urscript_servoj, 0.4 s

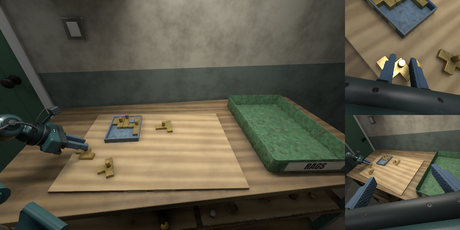R joints 81 81 -46 96 -38 69 -38, 447 -311 410, 43 85 -30, 89 -46 -4, 110. L joints 96 116 -109 109 -65 45 -49, 348 503 59, 61 -31 -73, -45 -89 0, 27. Torso joints 362. Base. Head 23 35. Camera 110 35 468, 76 33 -57, 39 -92 0
servoj([1.4075, 1.4090, -0.8012, 1.6702, -0.6676, 1.2111, -0.6671]) # right
rq_move(0) # right
servoj([1.6764, 2.0234, -1.9080, 1.8954, -1.1405, 0.7772, -0.8627]) # left
rq_move(191) # left
set_torso([0.362])
set_base([0.000, 0.000, 0.0000])
set_head([0.4060, 0.6022])

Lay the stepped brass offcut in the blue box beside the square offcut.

servoj([1.6731, 2.0053, -1.9349, 1.8876, -1.1389, 0.7451, -0.8687]) # left
set_base([0.000, 0.000, -0.0004])
set_head([0.4037, 0.6022])
